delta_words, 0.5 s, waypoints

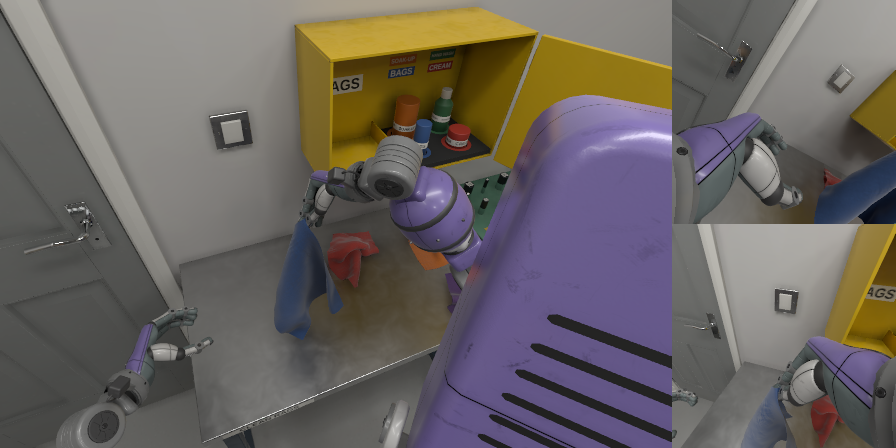R -45 462 476, -44 88 -17, -35 0 94, 0, tips 13 43 124, 22 48 125, 4 49 126, -12 47 122. L -258 643 355, 75 34 57, 60 0 -80, 60, tips 15 -9 124, 21 -84 125, 4 -84 125, -13 -85 121. Base. Camera 824, 1 70 71, 100 -2 0

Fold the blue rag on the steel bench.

R left 8 up 2 away 10 tipaway 10 ccw 8 tipright 10t507540476i496477487m501487493r500500500 L right 12 down 2 away 4 tipnear 1 ccw 4 tipleft 1 open 1t500500500i500500500m500500500r500500500 B500500500
